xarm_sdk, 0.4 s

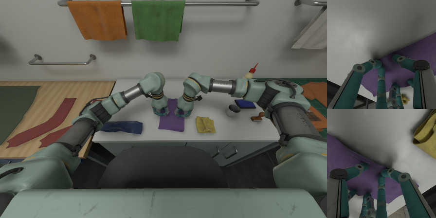R 479 -106 434, 1 12 -99, -100 10 0, 25, tips 0 -43 146, 7 4 146, -8 5 147. L 489 5 435, -1 -14 -99, 100 -9 0, 21, tips 0 38 146, 7 -4 146, -9 -4 146. Base. Head 0 52. Camera 100 -1 973, 62 0 -79, 0 -100 0
right.set_servo_cartesian([479.4, -105.8, 434.3, -179.9, 6.9, -95.5])
right.set_gripper_position(147)
right.move_thumb(0.0, -42.7, 146.0)
right.move_index(7.4, 4.2, 145.5)
right.move_middle(-8.3, 4.7, 146.8)
left.set_servo_cartesian([489.4, 5.2, 435.0, -180.0, 7.8, 84.9])
left.set_gripper_position(124)
left.move_thumb(0.0, 37.5, 146.5)
left.move_index(6.7, -4.4, 145.7)
left.move_middle(-8.5, -4.5, 146.4)
base.move(0.0, 0.0, 0.0)
head.move(-0.1, 51.7)

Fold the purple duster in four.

right.set_servo_cartesian([479.2, -105.7, 432.1, -180.0, 6.9, -95.5])
right.set_gripper_position(154)
right.move_thumb(0.0, -42.9, 146.1)
right.move_index(9.0, 5.2, 147.0)
right.move_middle(-8.2, 4.9, 146.1)
left.set_servo_cartesian([488.5, 5.5, 431.6, -179.4, 7.7, 84.9])
left.set_gripper_position(109)
left.move_thumb(0.0, 32.6, 146.5)
left.move_index(8.9, -5.4, 146.7)
left.move_middle(-8.4, -4.4, 146.3)
base.move(0.0, 0.1, 0.0)
